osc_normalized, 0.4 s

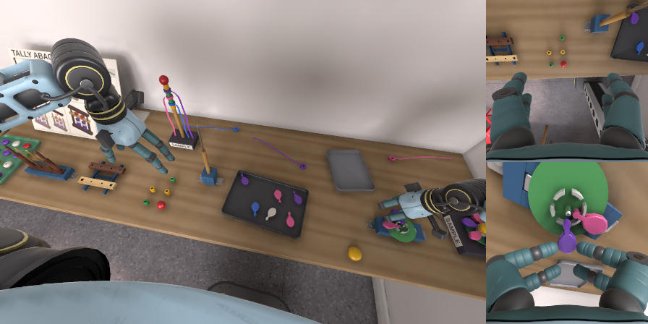R 479 -352 38, 26 17 -95, -54 84 0, 21, tips 19 -18 108, 19 19 108, -19 16 108, -19 -16 108. L 347 322 244, 0 0 -100, 0 -100 0, 112, tips 19 66 131, 19 -66 131, -19 -66 131, -19 66 131. Base. Camera 123 18 643, 56 14 -82, 24 -97 0

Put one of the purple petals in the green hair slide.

[-0.003, 0.010, -0.005, 0.000, 0.000, 0.000, 0.67, 0.000, 0.000, 0.000, 0.000, 0.000, 0.000, 0.000, 0.000, 0.000, 0.000, 0.000, 0.000, 0.000, 0.000, 0.000, 0.000, 0.000, 0.000, -1.00, 0.000, 0.000, 0.000, 0.000, 0.000, 0.000, 0.000, 0.000, 0.000, 0.000, 0.000, 0.000, 0.000, 0.000, 0.000]
